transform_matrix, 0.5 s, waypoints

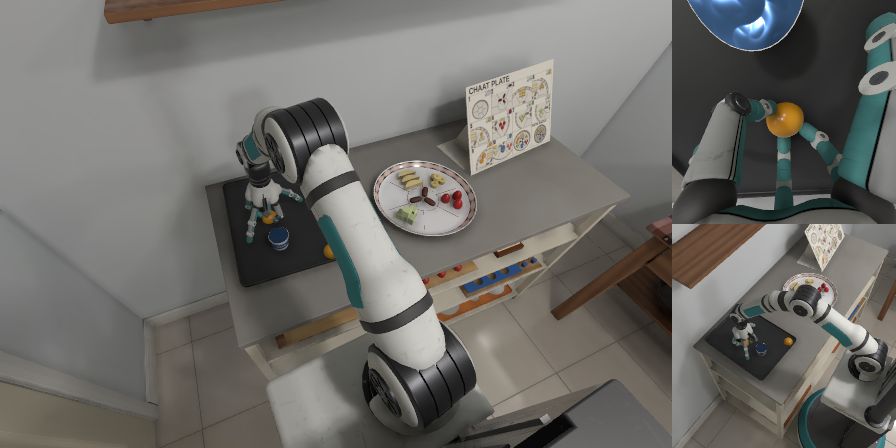R 682 72 859, 0 0 -100, 91 42 0, 39, tips 0 -27 146, 109 -35 132, 16 23 146, -16 22 146, -105 -35 135. Base. Camera 11 155 1639, 55 -26 -79, -43 -90 0
matrix: -0.420 0.908 -0.002 0.682 0.908 0.420 0.003 0.072 0.003 0.000 -1.000 0.859; gripper: 0.039; thumb: 0.000 -0.027 0.146; index: 0.109 -0.035 0.132; middle: 0.016 0.023 0.146; ring: -0.016 0.022 0.146; little: -0.105 -0.035 0.135
base: 0.000 0.000 0.000

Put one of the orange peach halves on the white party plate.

matrix: -0.420 0.908 0.000 0.679 0.908 0.420 0.003 0.052 0.002 0.001 -1.000 0.917; gripper: 0.025; thumb: 0.000 -0.016 0.142; index: 0.112 -0.036 0.129; middle: 0.011 0.015 0.143; ring: -0.011 0.015 0.143; little: -0.112 -0.037 0.129
